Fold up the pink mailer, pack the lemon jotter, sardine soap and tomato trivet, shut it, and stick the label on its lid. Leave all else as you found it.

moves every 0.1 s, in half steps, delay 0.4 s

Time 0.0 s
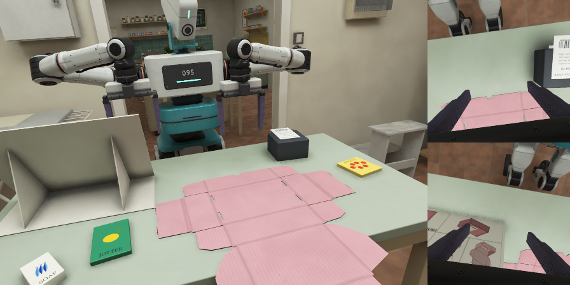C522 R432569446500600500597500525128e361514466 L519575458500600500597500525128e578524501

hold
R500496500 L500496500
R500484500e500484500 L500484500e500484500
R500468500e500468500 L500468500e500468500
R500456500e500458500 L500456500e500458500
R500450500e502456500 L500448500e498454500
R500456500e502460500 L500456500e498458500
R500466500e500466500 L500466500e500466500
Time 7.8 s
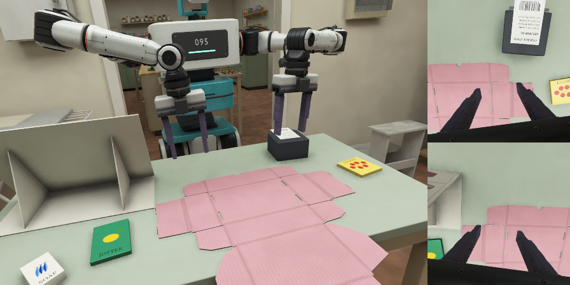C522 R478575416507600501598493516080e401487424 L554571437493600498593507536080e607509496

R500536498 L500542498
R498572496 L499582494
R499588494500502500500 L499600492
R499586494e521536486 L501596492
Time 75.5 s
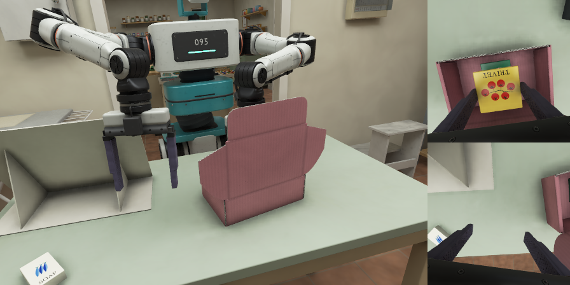C522 R454575373498599489600501497115e398487425 L520591404500600501592499540095e567514461

R409514445494534501500 L500504500
R411520447494532501500e498518498
R414534451494532501500e504522496 L500498502
R422550458494532501500e513530491 L500490500
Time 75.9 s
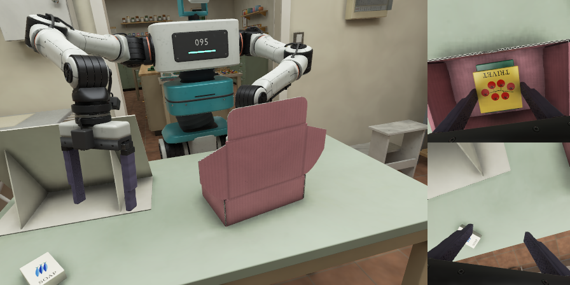C522 R434577361494599486596502472115e393490426 L520602403500600500592500540095e565520462

R438574474496524502500e513544491 L500466500
R459584486496514502500 L500446500
R480556494496506502500 L500460500
R496518498 L500486500
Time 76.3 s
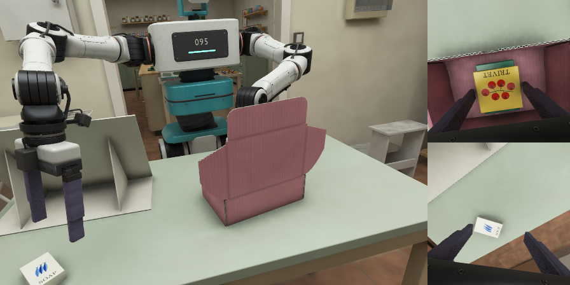C522 R414582349490598485586501448115e392495426 L520602404500600500592500540107e565520462

R500502500 L500498500
R500500500500500500500
L500500500
hold
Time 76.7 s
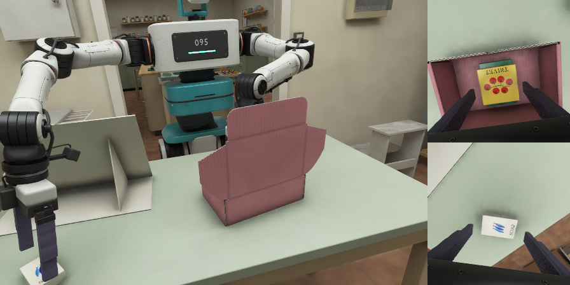C522 R404597345487598484578500438115e395504424 L520594403500600500592500540107e566516461

R502504502 L500494502500500500460
R500522502 L504460504500500500460
R498542502 L509426507500500500460
R500542500 L526422519
